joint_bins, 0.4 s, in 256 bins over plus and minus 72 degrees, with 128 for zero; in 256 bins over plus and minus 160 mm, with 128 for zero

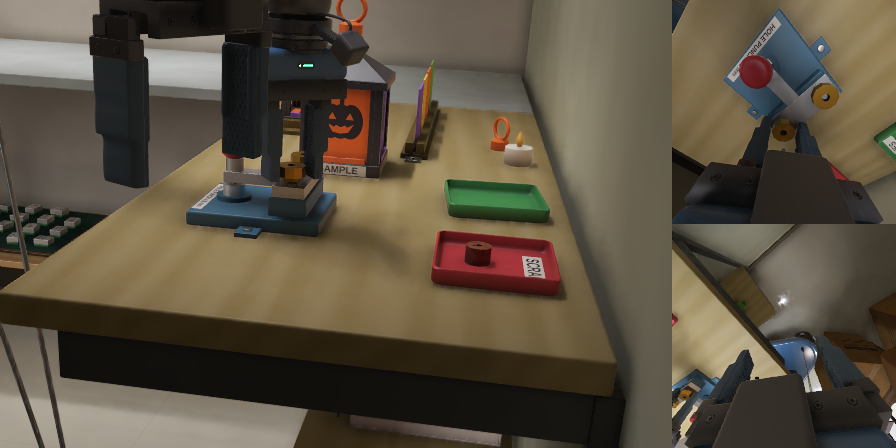R joints -16 26 81 0 -107 16, 570 -80 158, 0 0 -100, 0 -100 0, 94. L joints 2 -1 102 0 -101 148, 427 226 67, 0 0 -100, 50 87 0, 37. Torso joints 747. Camera 933 -463 280, -52 80 -31, 83 56 5

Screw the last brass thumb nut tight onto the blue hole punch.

128 128 128 128 128 128 255 128 128 128 128 128 151 71 128
